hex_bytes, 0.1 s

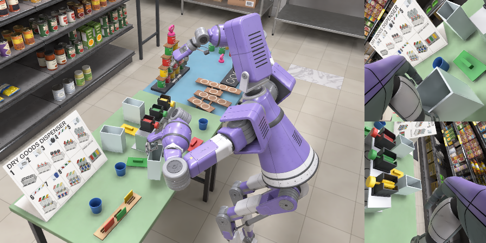R -1 938 1629, -18 92 34, -89 0 -46, 38, tips 15 10 125, 15 83 126, 6 44 74, -10 40 66. L -93 1079 1092, -4 96 -27, 99 1 -11, 35, tips 15 -12 124, 14 -79 125, 7 -44 63, -10 -43 56. Base. Camera 1248, 2 63 78, 100 -3 0

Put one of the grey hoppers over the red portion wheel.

80080080080080080099B8008008008008008008008008008008008008067DC7178707F0937CBB800800800800800800800800800800800800800800800
